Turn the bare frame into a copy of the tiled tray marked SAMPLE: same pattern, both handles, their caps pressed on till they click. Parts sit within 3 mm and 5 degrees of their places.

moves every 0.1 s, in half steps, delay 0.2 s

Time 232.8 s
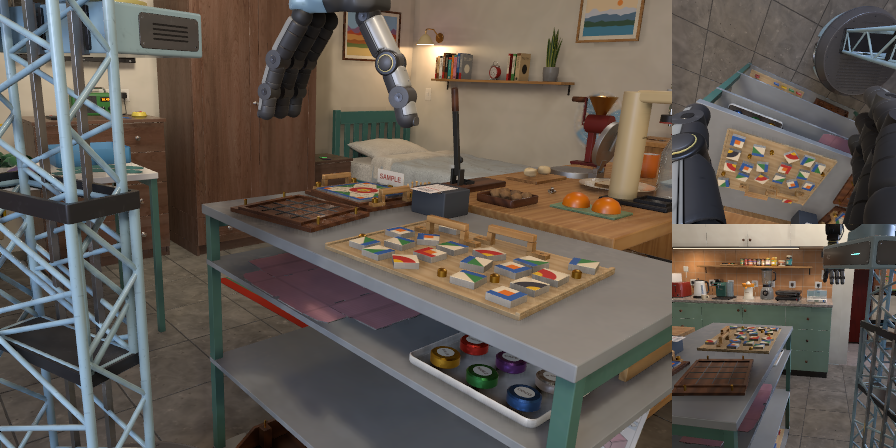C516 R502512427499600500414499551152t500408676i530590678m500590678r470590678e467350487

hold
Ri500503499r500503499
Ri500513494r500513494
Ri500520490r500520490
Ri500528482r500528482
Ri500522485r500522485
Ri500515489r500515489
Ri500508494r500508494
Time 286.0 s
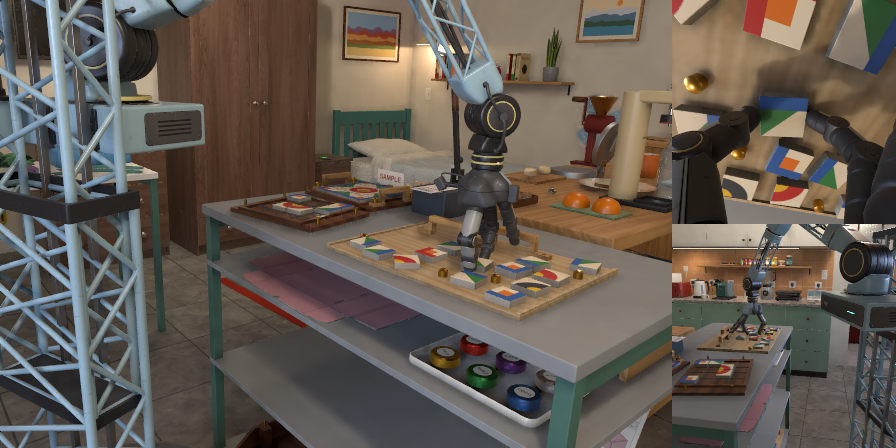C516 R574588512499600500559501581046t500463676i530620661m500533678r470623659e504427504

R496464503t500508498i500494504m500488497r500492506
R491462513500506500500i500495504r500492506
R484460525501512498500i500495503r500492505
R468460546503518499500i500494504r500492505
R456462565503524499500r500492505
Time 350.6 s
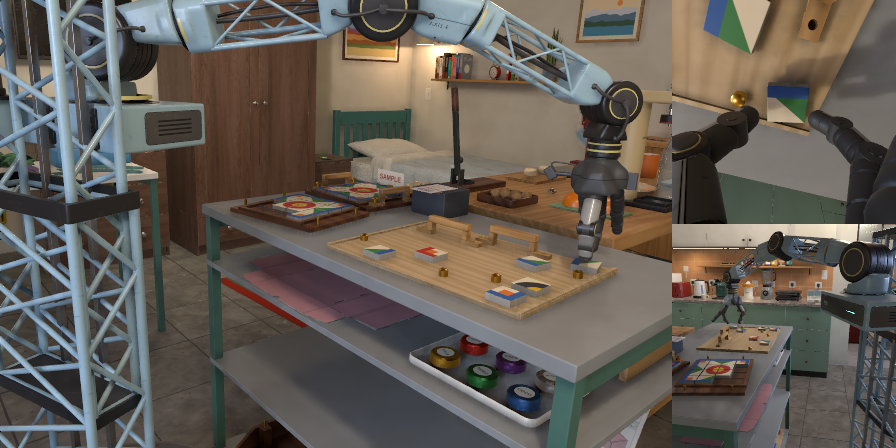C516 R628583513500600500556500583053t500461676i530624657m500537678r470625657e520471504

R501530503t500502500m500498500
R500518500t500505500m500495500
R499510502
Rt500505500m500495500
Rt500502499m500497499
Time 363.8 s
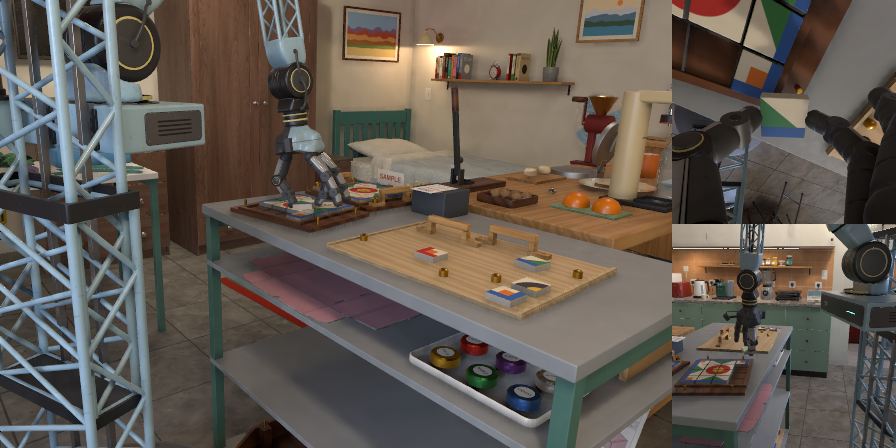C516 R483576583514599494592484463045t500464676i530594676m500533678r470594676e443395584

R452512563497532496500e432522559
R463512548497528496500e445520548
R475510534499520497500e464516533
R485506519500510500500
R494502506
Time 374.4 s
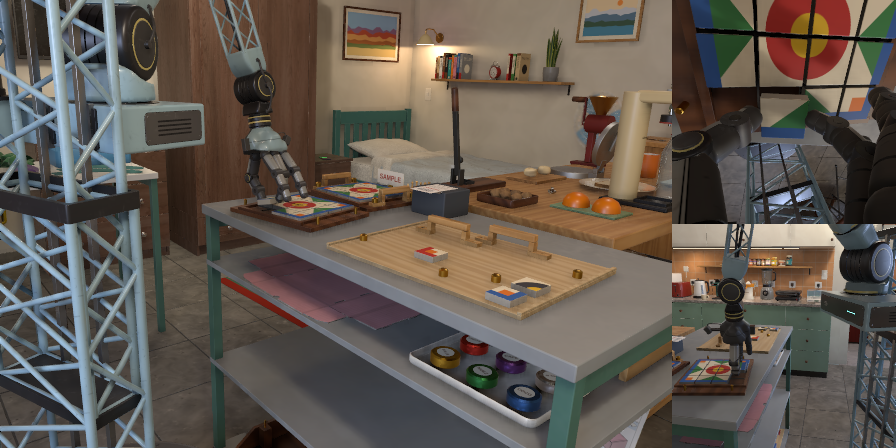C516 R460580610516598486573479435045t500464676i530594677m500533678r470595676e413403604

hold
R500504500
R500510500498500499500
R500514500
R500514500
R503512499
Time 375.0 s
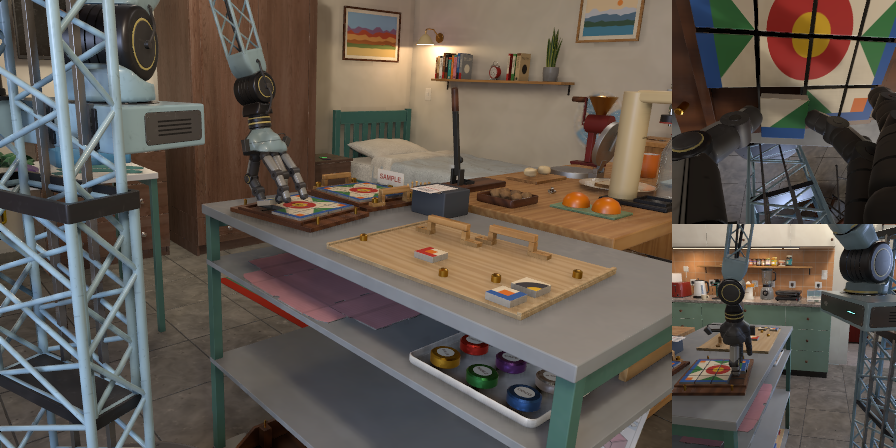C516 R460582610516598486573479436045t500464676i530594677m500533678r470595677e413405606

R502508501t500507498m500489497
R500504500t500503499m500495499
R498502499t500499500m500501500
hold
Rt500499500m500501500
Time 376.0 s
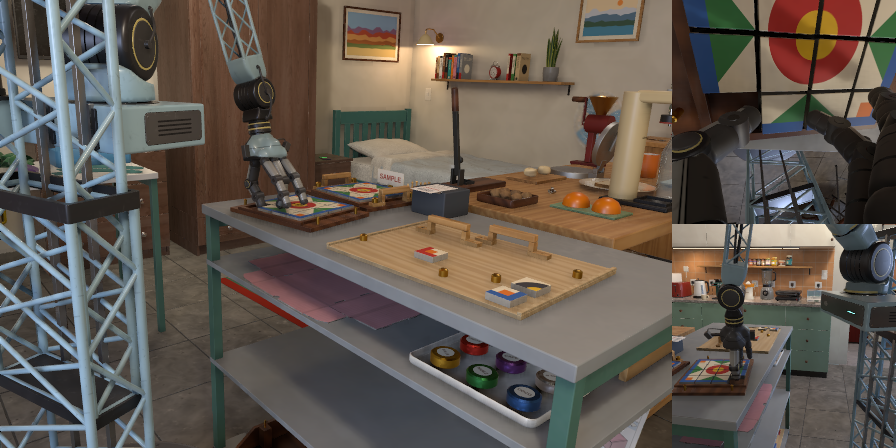C516 R460584610516598486573479436050t500462676i530597676m500535678r470597675e414406608

R501494498i500513490r500512491
R501482498i500511491r500509492
R511474488500496500500i500509493r500509492
R524470472500490500500r500509492
R542472452502486501500r500506495
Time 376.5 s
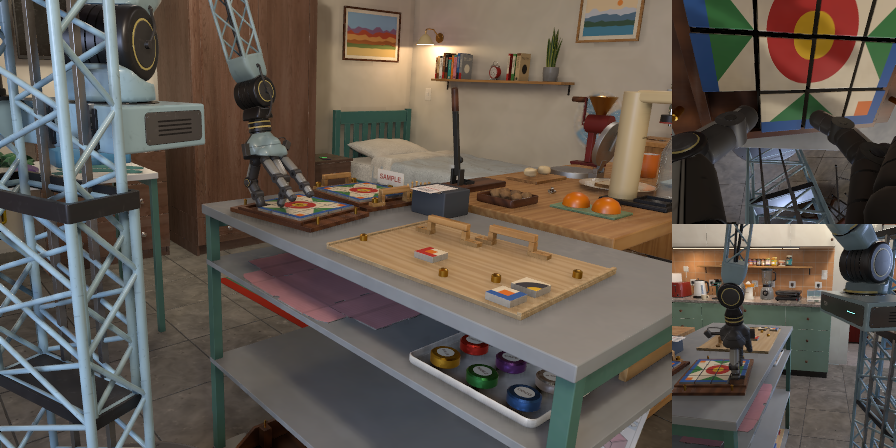C516 R460582609516598486574479436056t500459676i530621660m500538678r470618663e413404605

R558474431504482502500
R564478423503480504500r500504497
R563484425501478503500r500502498
R560488428501480503500r500501499e567484447
R554490434501482503500
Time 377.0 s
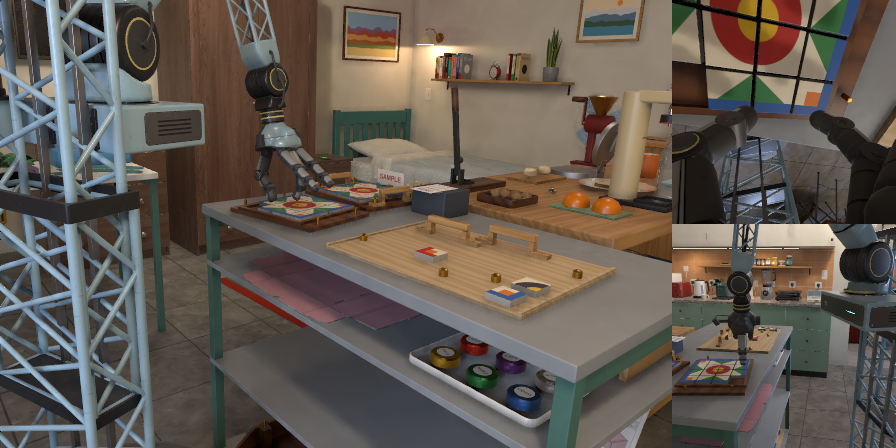C516 R473575593516598490583481448056t500459676i530624657m500538678r470624658e431396591

R555492432501482503500r500502498
R555494436502482501500
R552496442502482501500
R547498442499484502500
R550498441499484502500e551498443
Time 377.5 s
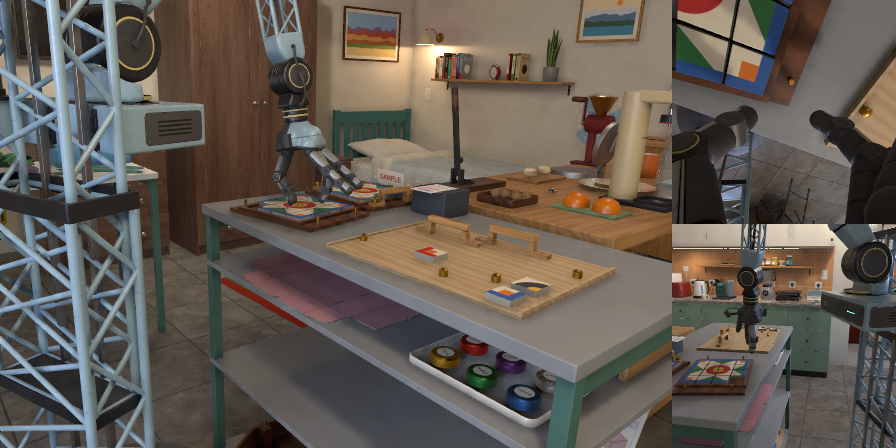C516 R488573576515599494592484464056t500459676i530624657m500539678r470623659e449392574

R550498441501484503500e551498439
R551498439501484503500e551500434
R555500436501482503500e551502430
R557502433501480503500e548504428
R557502433501480503500e545504429
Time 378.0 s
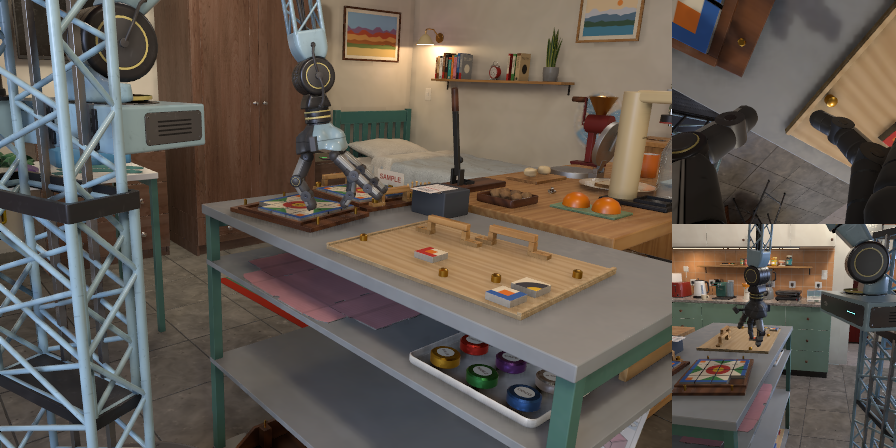C516 R501573560513599497597486479056t500459676i530624657m500539678r470623659e463392557

R560500426501480503500e545508429
R566502420501478503500e543510428
R571504415501476503500
R574504413499474502500
R574504413498474504500
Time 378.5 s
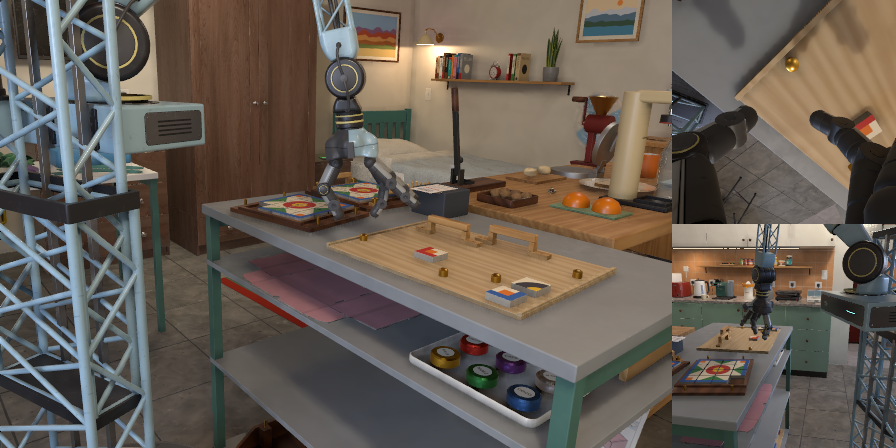C516 R518574540510599500599490498056t500459676i530624657m500539678r470623659e475395537

R574506413498476504500
R574508413499476502500
R573508412499476502500
R573508412499476502500
R573510415498474504500
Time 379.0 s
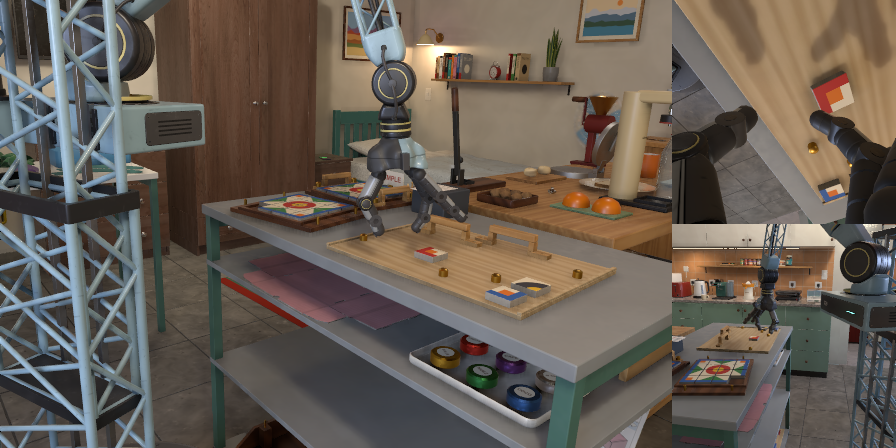C516 R538575516507600501597493522056t500459676i530624657m500539678r470623659e485402517

R574510413498476504500
R574512413499476502500
R573512412499476502500
R573512412496476503500
R570512420497476501500
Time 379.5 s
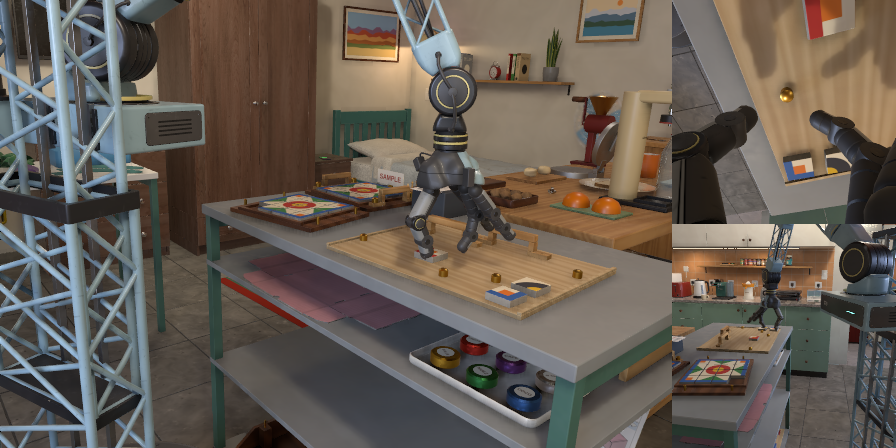C516 R558579492502600502589497545056t500459676i530624657m500539678r470623659e494413500

R564512428497478501500
R547510442497484501500
R533508461498490499500
R518504480498494499500
hold
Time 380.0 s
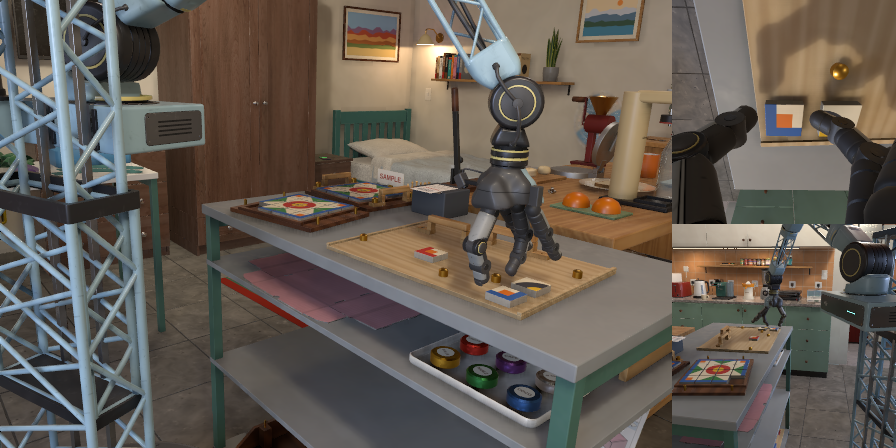C516 R574582473499600500579500561056t500459676i530624657m500539678r470623659e500425489

hold
hold
R502510501501502498500
R503524499
R503530499500502500500
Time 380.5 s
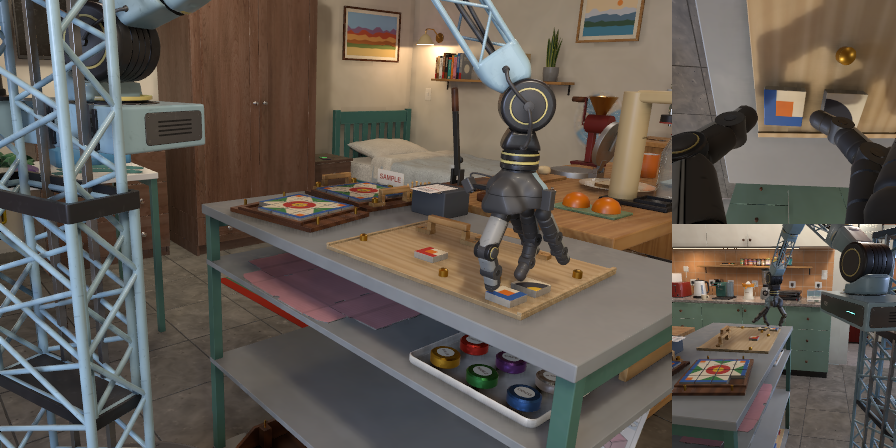C516 R575582471500600500578500563056t500459676i530624657m500539678r470623659e500426488

R502528501t500502500m500498500r500502498
R500520500t500505500m500495500
R500510500
Rt500505500m500496500
Rt500501500m500496500
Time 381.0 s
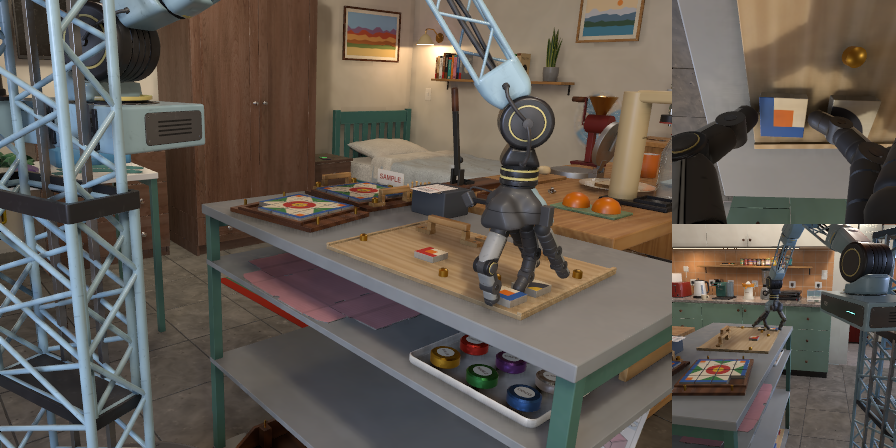C516 R576589471500600500579500562050t500461676i530624657m500535678r470622659e503430487

Rt500502500m500497500r500502498
Rt500505499i500497502m500493499r500499500
R498500499t500508498i500493506m500489497r500495504
R498492499i500493506r500493506
R497482501t500508498i500492506m500488497r500494505
R492474511500502500500i500492506r500495503
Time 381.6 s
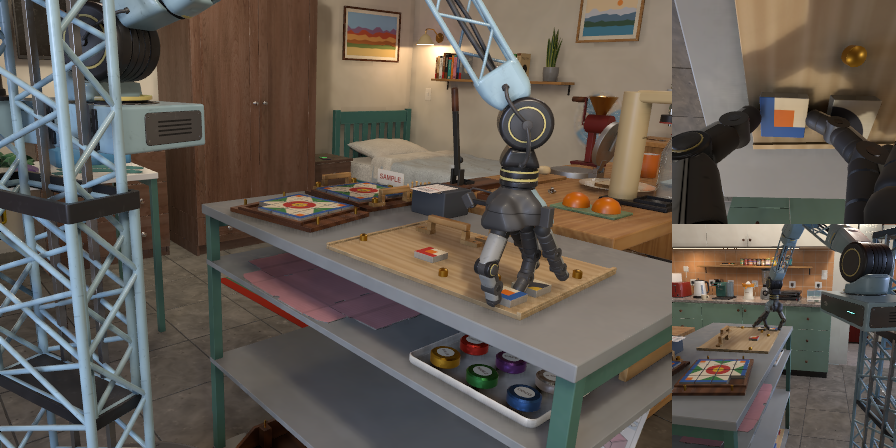C516 R576589471500600500579500562046t500464676i530620661m500533678r470616664e502430487

R480472525500506500500i500492506r500495503
R460474544500512500500i500492505
R446476562500516500500i500492505r500501499
R435480574500520500500
R431482581503522499500i500493504
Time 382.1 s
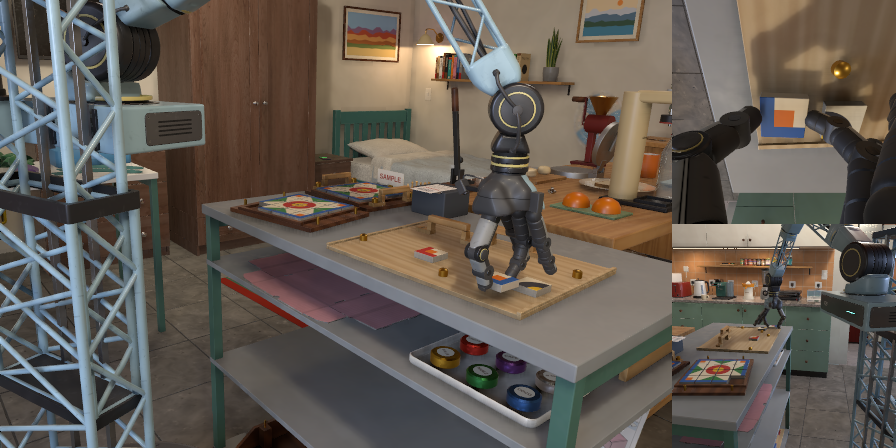C516 R570582478501600500583499556045t500464676i530608670m500533677r470603673e498420494

R428486584503522499500
R426488583502522501500
R428490584500522500500i500496502
R429490585500522500500
R428492584502522501500
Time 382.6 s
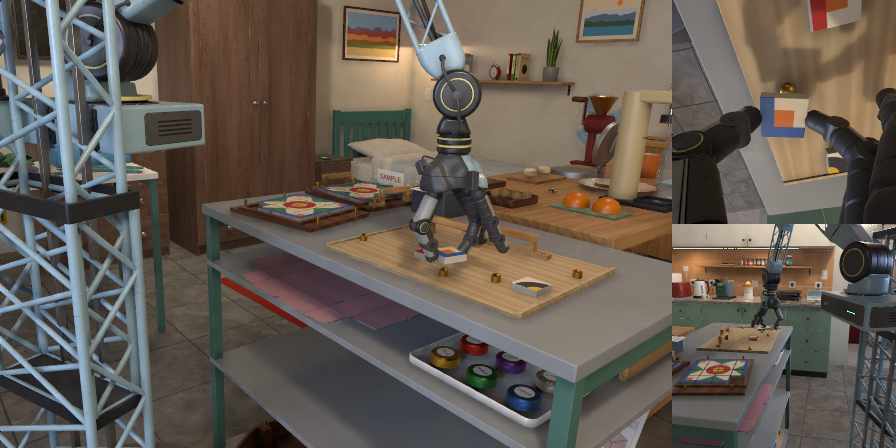C516 R551578500502600501592498538045t500464676i530600674m500533677r470602674e490407510

R429494582502522501500
R429494582500522500500i500498501
R428496584500522500500
R428496584501522498500
R428496584503522499500
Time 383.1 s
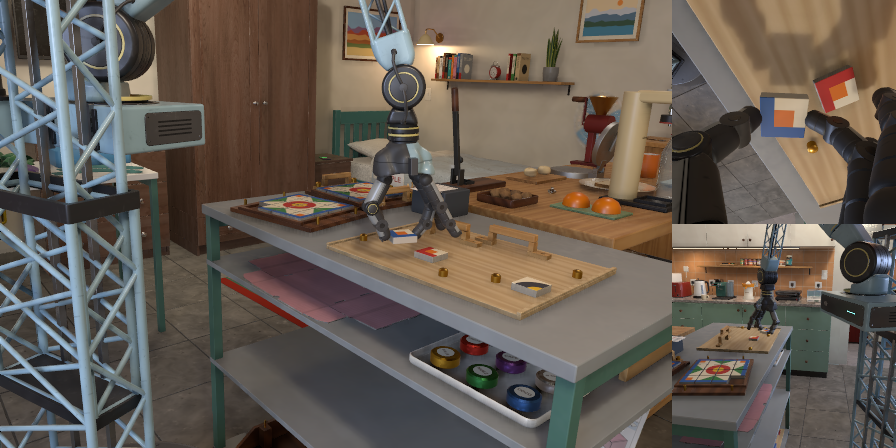C516 R532576522504600500598496518045t500464676i530597676m500533677r470602674e482400527

R428496584502520501500
R428498584500520500500
R429498582500522500500
R429498582500522500500
R429498582500522500500
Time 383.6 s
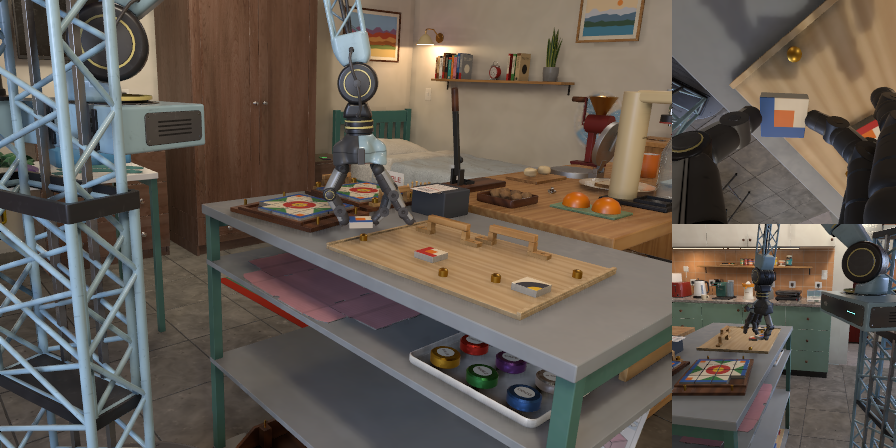C516 R512576545505600500600495497045t500464676i530597676m500533677r470602674e472395546

R431498581500520500500
R431500581501520498500
R430500580501522498500e447496565
R430500580500522500500e446498562
R432500579500520500500e444500561
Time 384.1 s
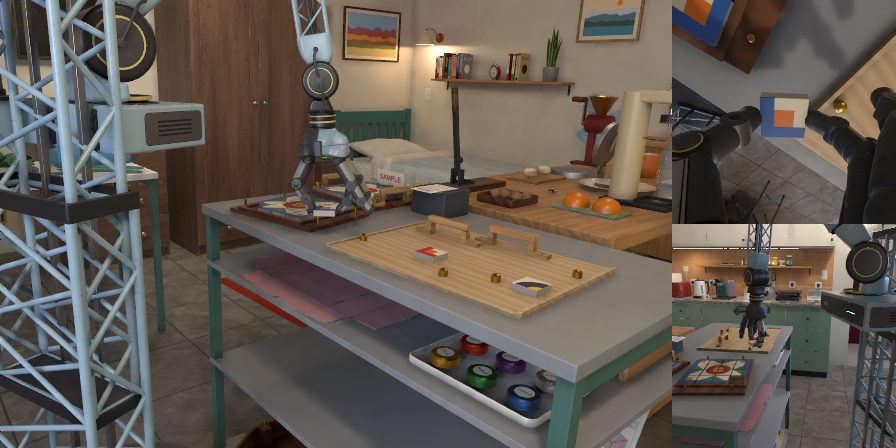C516 R493575567507600498597493476045t500464676i530597676m500533677r470602674e459394566

R434502576500520500500e441502559
R434504576500520500500e439504558
R434504576501520498500e436506556
R433504578501520498500e435508553
R430506578500522500500e434510551
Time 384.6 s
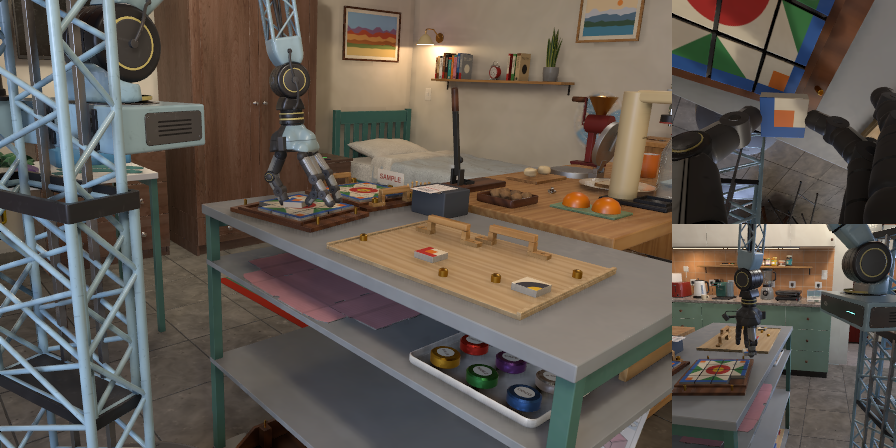C516 R475576588507600496590492458045t500464676i530597676m500533677r470602674e442394583

R430510580500522500500e434514551
R432512579500520500500e436518547
R437512575500520500500e437518545
R446510562500516500500e445518539
R463510544500512500500e462514527
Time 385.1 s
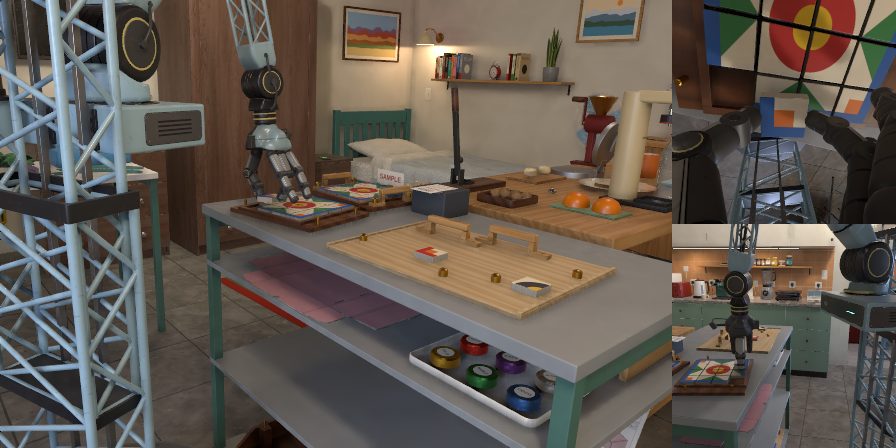C516 R457579610507600494580491441045t500464676i530597676m500533677r470602674e423398597

R480508525e481510515
R493504510e495504504
Re503500499
R501498498500500500500
hold
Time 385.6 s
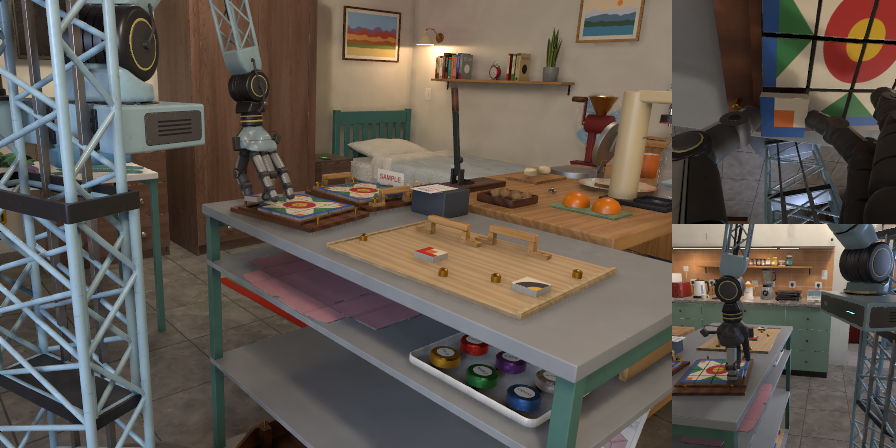C516 R450581618507600493575490435045t500464676i530597676m500533677r470602674e417401601

hold
R499504497501502498500
R499510497
R498512499
R499510502501500498500
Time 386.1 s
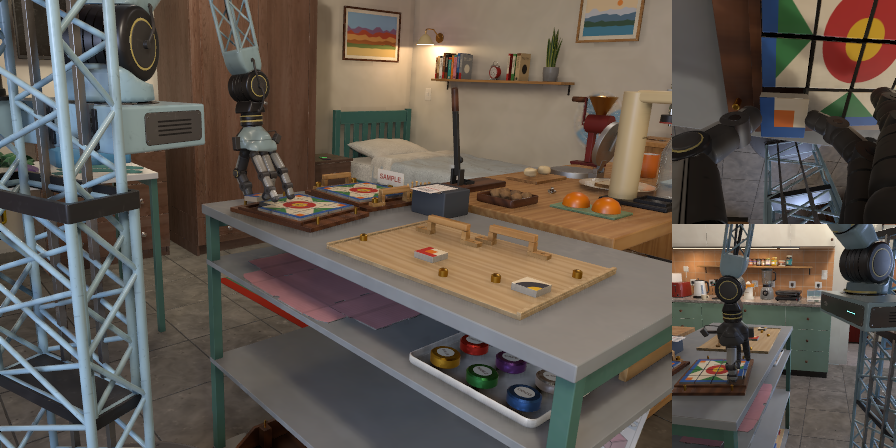C516 R450581618508599494575490434045t500464676i530597676m500533677r470602674e417402602

R500506500
R498504499t500506499m500491498r500505497
R500504500t500502500m500497500r500502499
Rt500499500m500501500r500501500
Rr500499501
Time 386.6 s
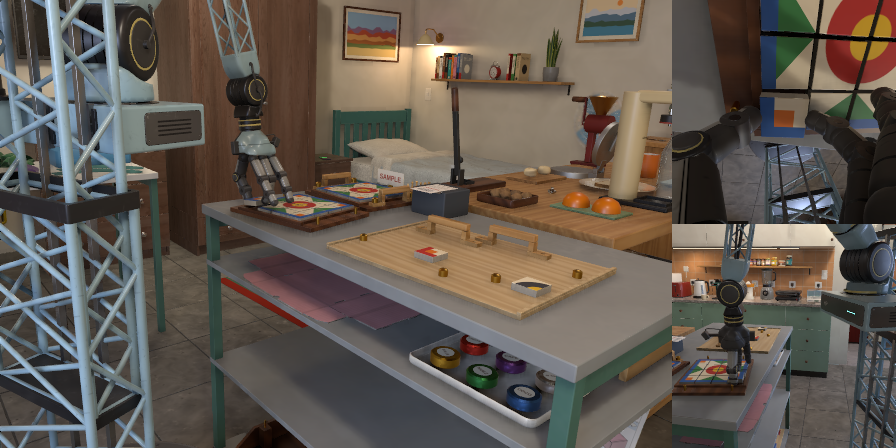C516 R449583618509599494574489434045t500464676i530597676m500533677r470603673e417403604

Rt500499500m500501500
Rt500499500
Rt500497500i500509495m500504500r500507496
Rt500496500i500516490r500513492
Ri500517490m500504500r500518487
